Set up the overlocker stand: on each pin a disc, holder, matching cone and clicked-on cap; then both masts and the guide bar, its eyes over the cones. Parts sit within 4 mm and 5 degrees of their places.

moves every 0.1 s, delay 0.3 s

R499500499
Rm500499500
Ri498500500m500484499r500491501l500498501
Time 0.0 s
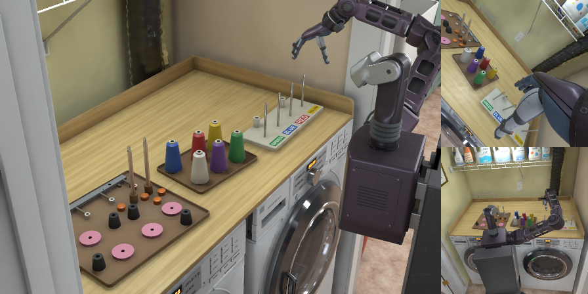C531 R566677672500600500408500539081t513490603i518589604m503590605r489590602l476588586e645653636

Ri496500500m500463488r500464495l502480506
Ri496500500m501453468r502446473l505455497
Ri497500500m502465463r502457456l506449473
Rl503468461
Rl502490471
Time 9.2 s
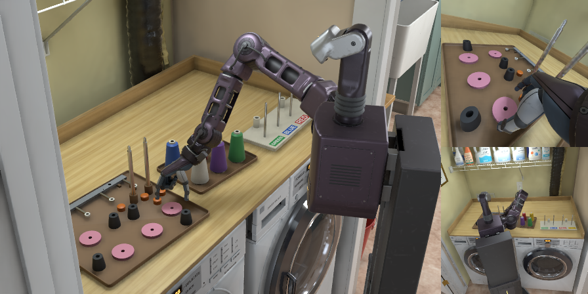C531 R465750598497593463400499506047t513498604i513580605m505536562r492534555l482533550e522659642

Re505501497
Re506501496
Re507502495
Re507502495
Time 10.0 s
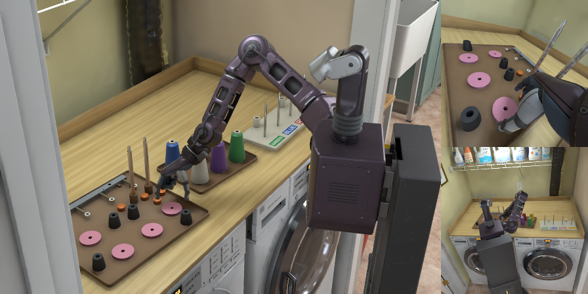C531 R465750598497593462400499507047t513498604i513580605m505536562r492534555l482533550e525660639

R500500499
R500500499e502502499
hold
hold
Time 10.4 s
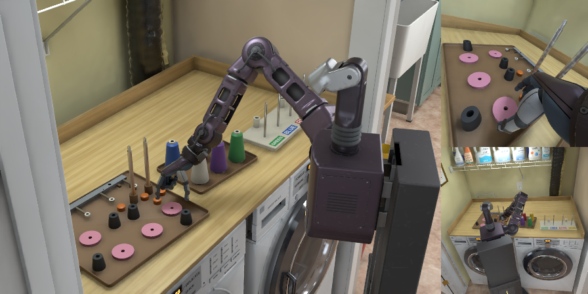C531 R465750598497593462400499506047t513498604i513580605m505536562r492534555l482533550e527660637

hold
hold
R500511498
R500521496e493522509
R500524496e493525510
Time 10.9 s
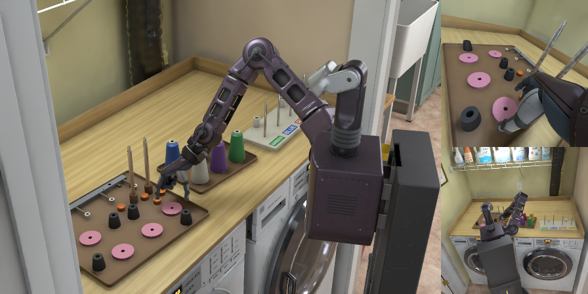C531 R465750598497593462400499506047t513498604i513580605m505536562r492534555l482533550e528661637

R500518497e496520508
R501509497
hold
hold
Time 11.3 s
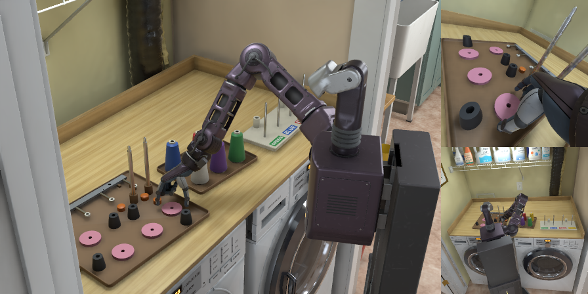C531 R465757597497593463400499506047t513498604i513580605m505536562r492534555l482533550e525668640

hold
Rt500501501
Re502504504
Re505509509
